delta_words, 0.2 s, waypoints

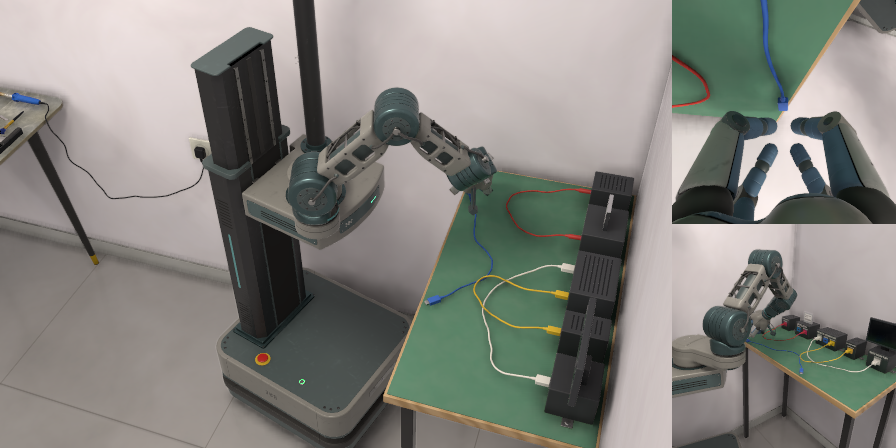R 280 1331 1636, 7 69 72, -66 -51 55, 32, tips 0 -26 158, 26 0 158, 0 26 157, -26 0 157. Camera 1401, -4 67 74, 100 6 0

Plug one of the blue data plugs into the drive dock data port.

R right 1 down 18 away 7 tipaway 0 open 1i500500500m500500500r500500500
